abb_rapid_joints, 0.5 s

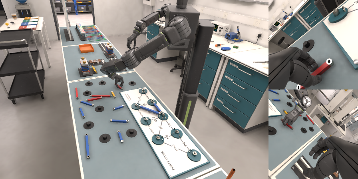R joints 38 90 -63 131 70 -34 5, 381 -278 223, 0 0 -100, 76 65 0, 31, tips 13 17 105, 20 61 106, 5 61 105, -9 34 55, -18 33 50. L joints 56 13 -94 51 -71 69 69, 442 39 14, 0 0 -100, 75 67 0, 19, tips 13 -25 105, 19 -57 106, 3 -56 106, -8 -34 56, -18 -33 50. Torso joints 904. Base. Camera 223 1159 737, 7 -83 -55, -99 -11 3
T_ROB_R: MoveAbsJ [37.8,90.2,-63.0,130.8,69.6,-34.0,5.4], vmax, fine, tool0;
T_ROB_R: g_MoveTo 30.8;
T_ROB_R: Set_thumb [12.8,17.5,104.8];
T_ROB_R: Set_index [19.8,61.1,105.6];
T_ROB_R: Set_middle [5.2,60.6,105.2];
T_ROB_R: Set_ring [-8.6,34.1,55.4];
T_ROB_R: Set_little [-18.2,32.9,50.1];
T_ROB_L: MoveAbsJ [55.9,12.9,-93.7,50.7,-70.8,69.4,68.5], vmax, fine, tool0;
T_ROB_L: g_MoveTo 18.6;
T_ROB_L: Set_thumb [13.4,-25.4,104.7];
T_ROB_L: Set_index [18.8,-57.1,106.2];
T_ROB_L: Set_middle [3.2,-56.0,105.6];
T_ROB_L: Set_ring [-8.2,-33.7,56.0];
T_ROB_L: Set_little [-17.7,-33.2,49.8];
Set_torso [904.1];
Set_base [0.0,0.0,0.0];

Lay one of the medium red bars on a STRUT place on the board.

T_ROB_R: g_MoveTo 30.6;
T_ROB_R: Set_thumb [12.9,16.9,104.4];
T_ROB_R: Set_index [19.6,61.5,105.4];
T_ROB_R: Set_middle [5.0,60.8,105.2];
T_ROB_R: Set_ring [-8.6,34.2,55.2];
T_ROB_R: Set_little [-18.0,32.9,50.1];
T_ROB_L: g_MoveTo 0.0;
T_ROB_L: Set_thumb [14.6,-44.0,100.5];
T_ROB_L: Set_index [17.1,-41.8,102.6];
T_ROB_L: Set_middle [4.0,-41.9,101.9];
T_ROB_L: Set_ring [-8.2,-33.8,56.1];
T_ROB_L: Set_little [-17.7,-33.4,50.0];
Set_base [0.0,-0.1,0.0];
